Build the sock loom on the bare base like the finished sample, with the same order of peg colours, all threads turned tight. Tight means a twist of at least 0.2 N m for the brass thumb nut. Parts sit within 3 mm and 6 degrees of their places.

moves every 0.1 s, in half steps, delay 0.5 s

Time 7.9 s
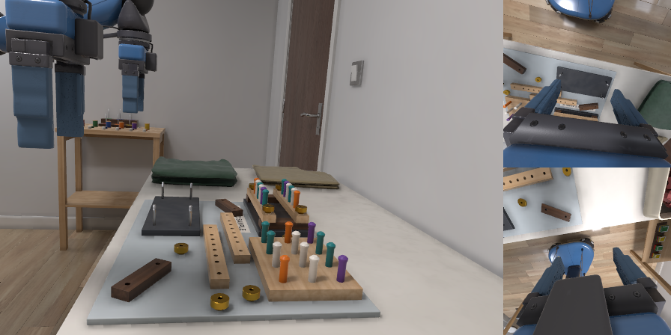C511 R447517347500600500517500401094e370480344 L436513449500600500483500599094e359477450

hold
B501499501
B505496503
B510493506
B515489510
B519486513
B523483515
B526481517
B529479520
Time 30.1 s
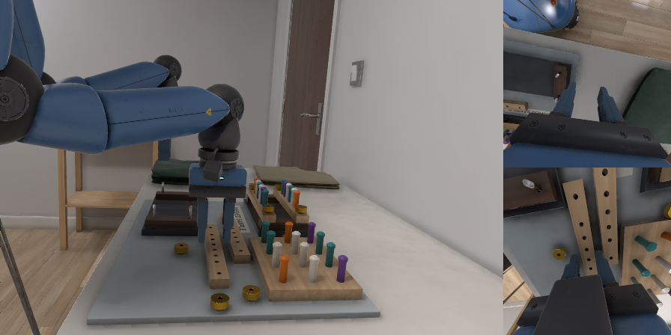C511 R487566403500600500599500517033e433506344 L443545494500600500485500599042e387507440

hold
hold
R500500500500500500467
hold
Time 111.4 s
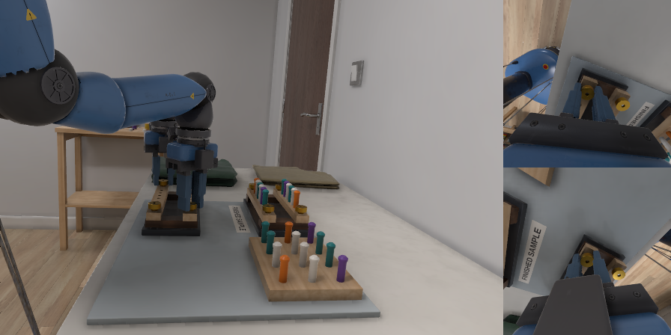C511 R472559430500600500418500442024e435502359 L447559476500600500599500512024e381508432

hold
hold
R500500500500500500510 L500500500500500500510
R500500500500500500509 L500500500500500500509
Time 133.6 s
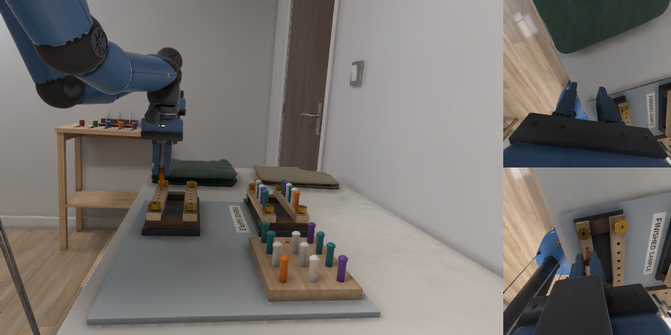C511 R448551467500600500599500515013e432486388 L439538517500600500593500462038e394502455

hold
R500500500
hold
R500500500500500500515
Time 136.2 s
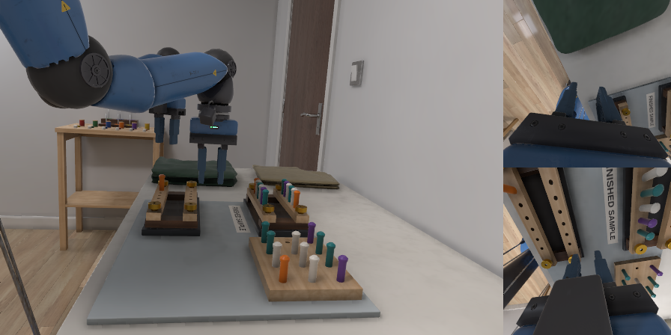C511 R483547435500600500599500515028e442497368 L439538517500600500593500462038e394502455

R537518466
R521534480
R510550492
R504556498
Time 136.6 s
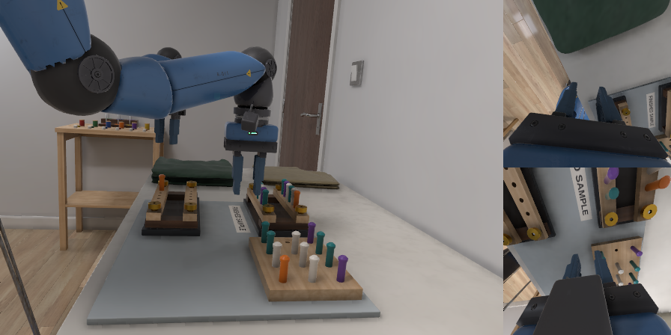C511 R504547416500600500599500515028e448498359 L440538517500600500593500462038e394502455

R500546500
R500528500
R500514500
R500506500
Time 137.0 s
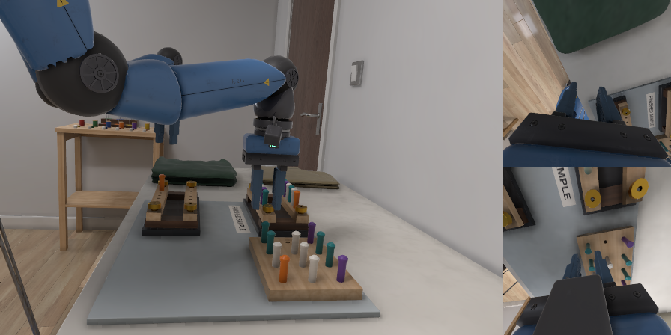C511 R509552411500600500599500515028e450498358 L439538517500600500593500462038e394502455

hold
hold
hold
R498500499500500500471
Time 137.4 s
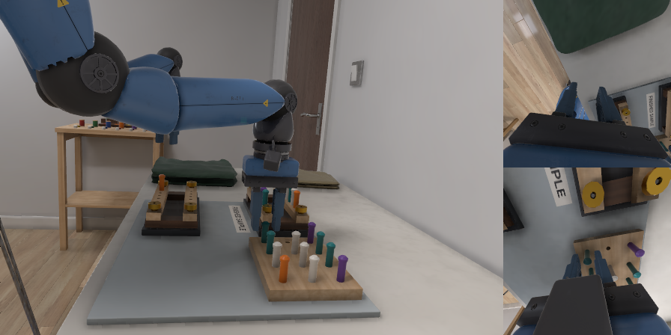C511 R510562411500600500599500515028e450498358 L439538517500600500593500462038e394502455

hold
hold
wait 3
R500494500
R500488500
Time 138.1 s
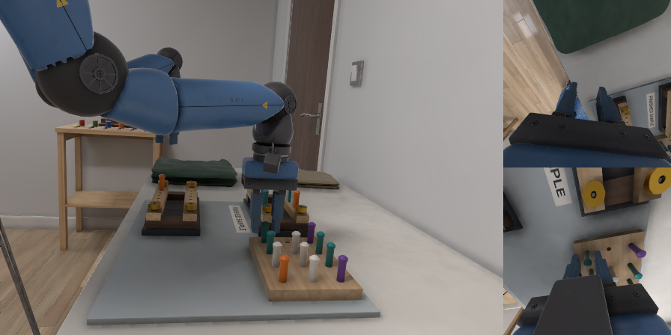C511 R510562411500600500599500515016e450498357 L439538517500600500593500462038e394502455

R500478500
R497466501
R491456511
R479456527
R461462551
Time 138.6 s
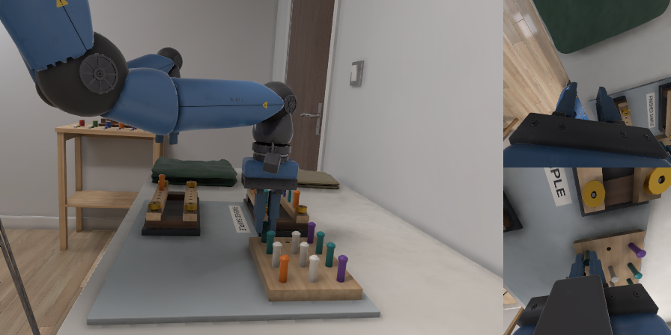C511 R510561411500600500599500515013e450498357 L439538517500600500593500462038e394502455

R443472573
R434482588
R431490594
R429496593
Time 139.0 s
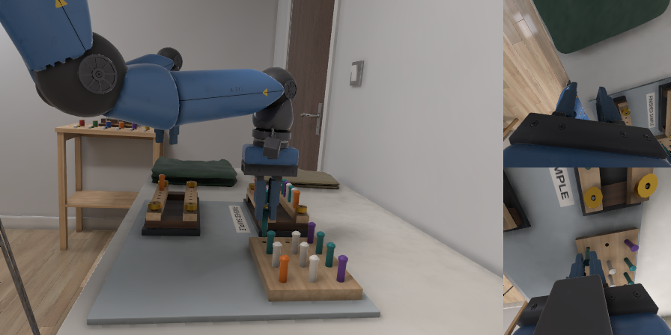C511 R508553413500600500599500514013e450498359 L439538517500600500593500462038e394502455

R430498591
R430498591
R429498593
R434498588
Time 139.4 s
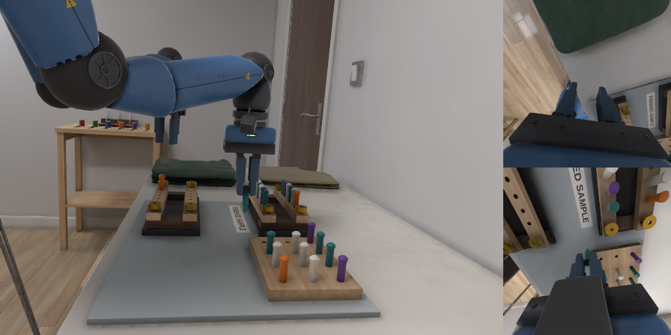C511 R496548430500600500599500515013e447495368 L439538517500600500593500462038e394502455

R439498580
R450500566
R466500545
R480498525
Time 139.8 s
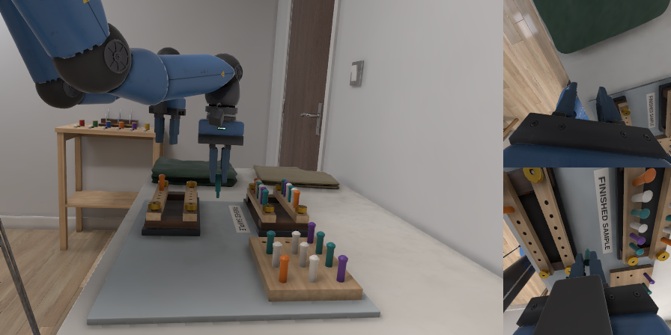C511 R480548450500600500599500515013e444489381 L439538517500600500593500462038e394502455

R491498511
hold
R500498500
hold
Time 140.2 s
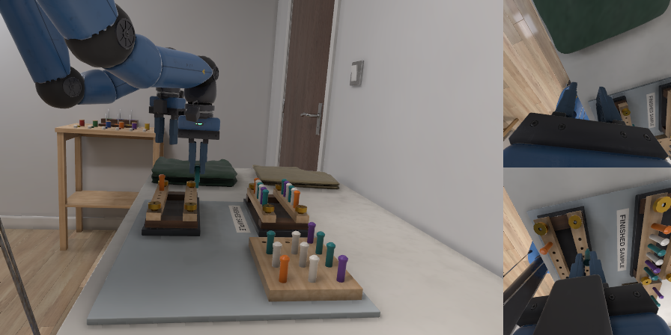C511 R469548466500600499599500515013e442481391 L439538517500600500593500462038e394502455

hold
hold
R500500500
hold
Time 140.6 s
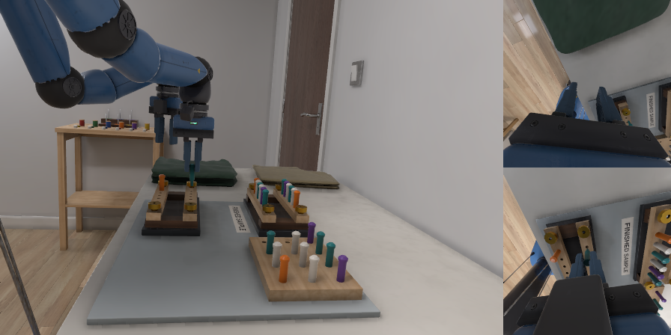C511 R466548469500600500599500515013e441478394 L439538517500600500593500462038e394502455

hold
R498506499
R497514498
R497518498
R498518499
R500516500
R501516498
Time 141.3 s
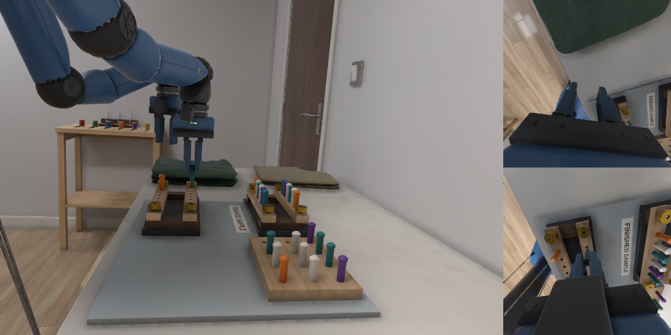C511 R466548469500600500599500515013e441478394 L439538517500600500593500462038e394502455

R501516498
R502512501
hold
R500500500
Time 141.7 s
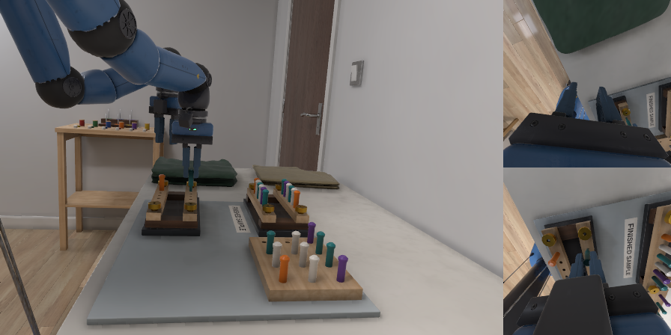C511 R466552469500600500599500515013e441478394 L439538517500600500593500462038e394502455

hold
hold
R500500500500500500515
hold
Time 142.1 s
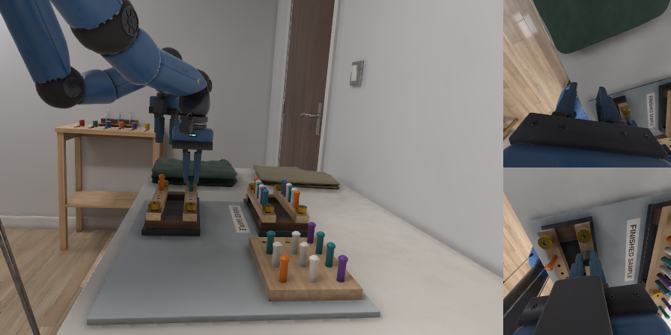C511 R466555469500600500599500515013e441477395 L439538517500600500593500462038e394502455

hold
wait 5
R500490500
R499472497
R501462498
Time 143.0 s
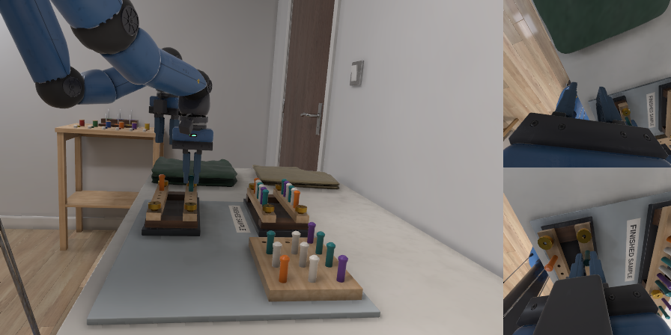C511 R466555469500600500599500515013e441477395 L439538517500600500593500462038e394502455

R502466497
R512476484
R530490462
R551498440
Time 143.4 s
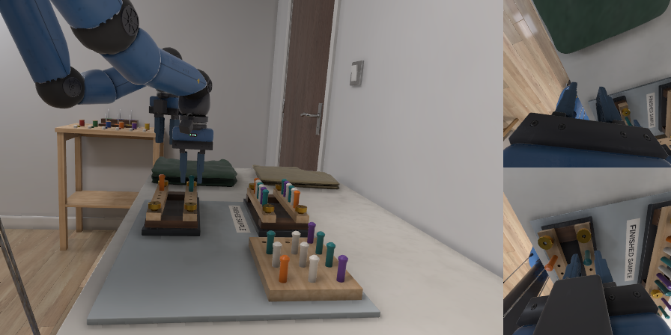C511 R466553469500600500599500515028e441478394 L439538517500600500593500462038e394502455

R568500420
R574500410
R576500406
R577500409
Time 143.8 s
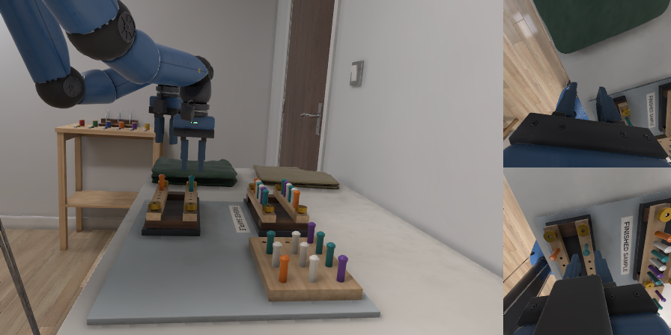C511 R468547466500600500599500515028e442482390 L439538517500600500593500462038e394502455

R577502409
R577502409
R577500409
R577498409
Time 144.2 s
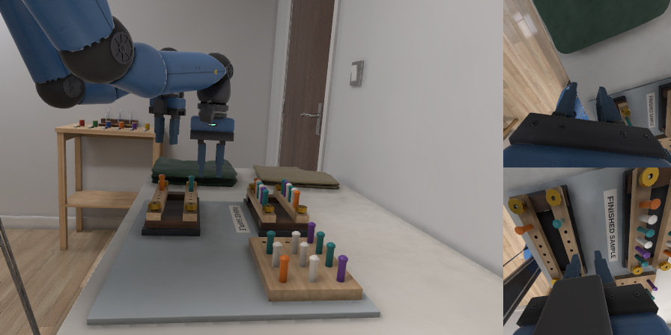C511 R483547448500600500599500515028e446491376 L440538517500600500593500462038e394502455

R575500408
R571500415
R563502424
R548510440
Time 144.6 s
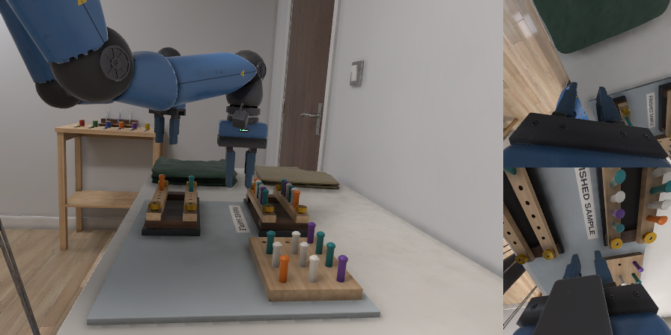C511 R498547430500600500599500515028e449495367 L439538517500600500593500462038e394502455

R531526461
R518542478
R508554491
R502552497
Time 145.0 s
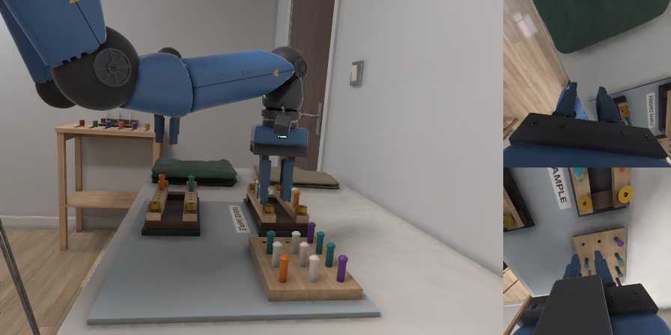C511 R516547408500600500599500515028e455496357 L439538517500600500593500462038e394502455

R500538500
R500522500
R500510500
hold
